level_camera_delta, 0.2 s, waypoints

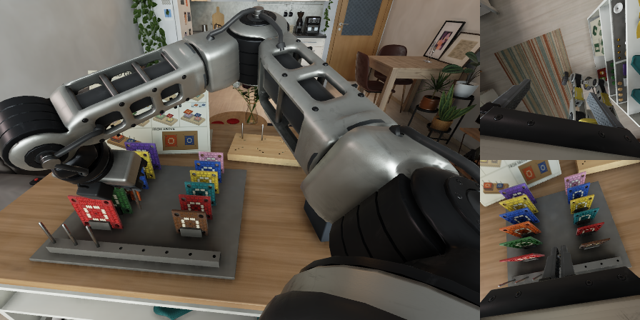R -204 280 330, 5 82 57, 100 1 -10, 5. L -397 207 -204, 0 100 0, 60 0 80, 110. Base. Head -53 34. Camera 448, 0 56 83, 100 0 0

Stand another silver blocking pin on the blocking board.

R542498535500501499495 L500500500500500500500 B500500500 E501500
